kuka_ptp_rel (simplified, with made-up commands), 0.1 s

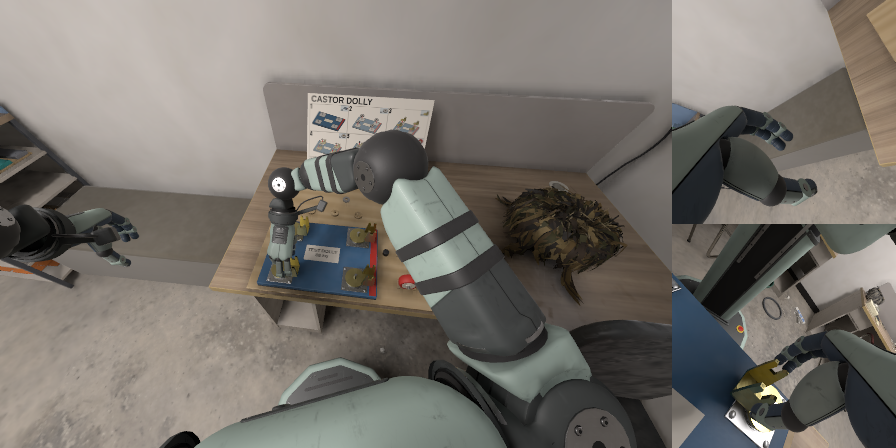R joints 119 -14 16 71 -52 -67 -94, 417 39 85, 0 3 -100, -94 35 1, 46, tips 13 10 104, 20 68 106, 6 68 105, -8 34 51. L joints 168 59 44 130 76 -7 -18, 417 303 250, 0 0 -100, -98 -18 0, 45, tips 12 -10 105, 19 -68 105, 5 -68 106, -8 -34 55. Torso joints 618. Base. Camera 127 -14 594, 60 -14 -79, -22 -97 0

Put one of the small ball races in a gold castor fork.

R: PTP_REL {A1 0.82, A2 0.92, A3 1.85, A4 -0.56, A5 0.03, A6 -2.31, A7 1.74}
R: GRIP(44.4)
L: PTP_REL {A1 -0.05, A2 -0.05, A3 0.00, A4 -0.05, A5 -0.03, A6 0.01, A7 -0.01}
L: GRIP(45.0)
